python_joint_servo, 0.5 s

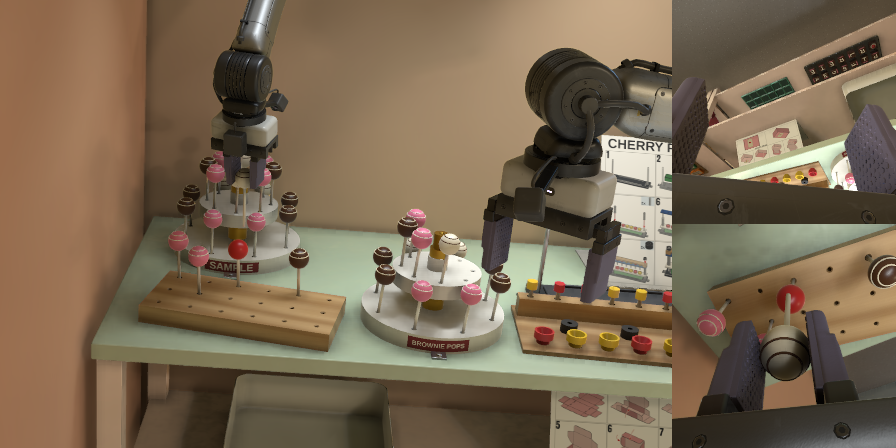R joints 8 79 -63 92 69 -48 1, 226 -574 222, -17 -7 -98, -32 95 -1, 30. L joints 49 18 -58 79 49 -96 48, 561 100 366, 0 0 -100, 0 -100 0, 94. Torso joints 746. Base. Camera 1417 456 724, -77 -54 -34, -60 80 8
right.servo_j([0.141, 1.378, -1.097, 1.599, 1.201, -0.840, 0.018])
right.gripper.move(0.030)
left.servo_j([0.851, 0.318, -1.019, 1.386, 0.852, -1.671, 0.835])
left.gripper.move(0.094)
torso.move(0.746)
base.move(0.000, 0.000, 0.000)

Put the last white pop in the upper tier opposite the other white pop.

right.servo_j([-0.028, 1.494, -1.147, 1.984, 0.886, -0.746, 0.779])
